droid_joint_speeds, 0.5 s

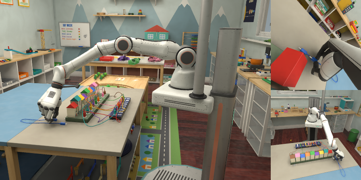R joints -24 74 46 20 60 -124, 723 396 776, 22 -8 -97, -27 95 -14, 0, tips 24 56 153, 25 85 155, 9 63 90, -14 58 81, -31 59 73. Torso joints 576. Base. Camera -274 1303 1338, 43 -86 -28, -89 -45 2

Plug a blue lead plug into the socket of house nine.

[-0.40, -0.53, 0.85, -0.83, -0.79, 1.26, 1.00, 0.000, 0.000, 0.000, 0.000, 0.000, 0.000, 0.000, 0.001, -0.002, -0.001, 0.006, -0.004, -0.001, 0.002, -0.002, 0.000, 0.000, 0.000, 0.000]
